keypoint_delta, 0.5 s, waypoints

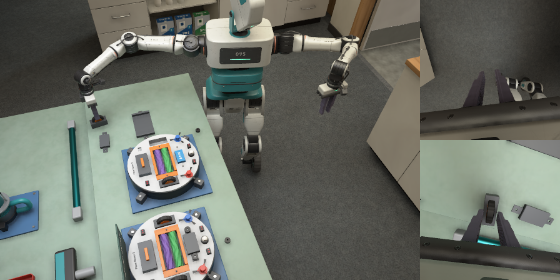R -622 1365 1320, 0 100 1, 41 0 -91, 33. L 550 1232 1214, 0 100 0, -93 0 -36, 25. Base. Camera 1440, -1 77 64, 100 1 0

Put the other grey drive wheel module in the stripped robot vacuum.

R500524500500499499500499499 L500500500500500500500500500 B500500500
